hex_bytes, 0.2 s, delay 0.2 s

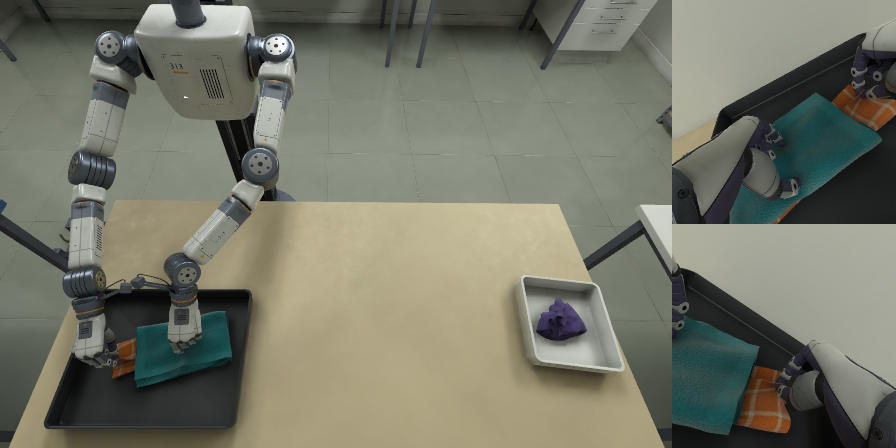R -563 958 181, 17 93 -34, 8 -36 -93, 0, tips 14 41 122, 17 50 124, 7 45 63, -10 43 56, -22 42 51. L -399 957 244, -17 98 -3, -11 1 99, 34, tips 15 -13 124, 15 -80 126, 7 -44 72, -10 -41 64, -21 -40 58. Base. Camera 992, 1 84 54, 100 -2 0

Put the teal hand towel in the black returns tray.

8038278037CE8167B7FFF8008008008008008008008008008008008008008008008077F9806817801773B888008008008008008008008008008017F47F97FD7F27EC800800800
